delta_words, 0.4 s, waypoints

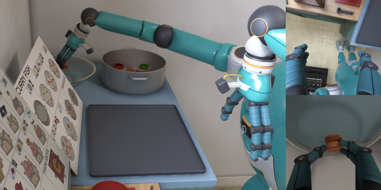R -285 555 1361, -48 86 16, -27 3 -96, 31, tips 0 -25 145, 12 23 146, -12 24 146. L 243 388 625, 0 100 0, -26 0 96, 126, tips 0 75 145, 12 -74 147, -12 -74 147. Base. Camera 651, 4 45 89, 100 -8 0

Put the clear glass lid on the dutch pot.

R right 18 up 102 away 1 tipaway 0 close 15t500525489i500483494m500480493 L right 1 up 1 tipaway 0 B500500500
